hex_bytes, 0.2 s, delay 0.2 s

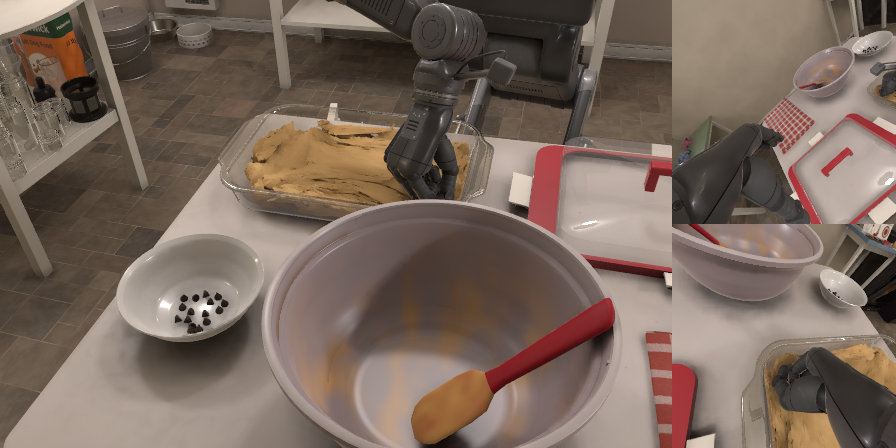R 108 544 691, 31 95 -4, -77 23 -60, 0, tips 34 67 97, 21 42 63, 6 40 63, -10 38 59, -22 37 54. L 492 238 678, 0 100 0, 44 0 90, 96, tips 15 12 123, 21 -106 124, 4 -106 125, -13 -107 122, -28 -104 102. Base. Camera 558, -4 64 77, 100 6 0

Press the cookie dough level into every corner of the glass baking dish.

8697B96868087F8804FFF8047EE81880080080080180480E8008008008008008007F27CD81B7F7803800000800800800800800800800800800800800800800800800804801805
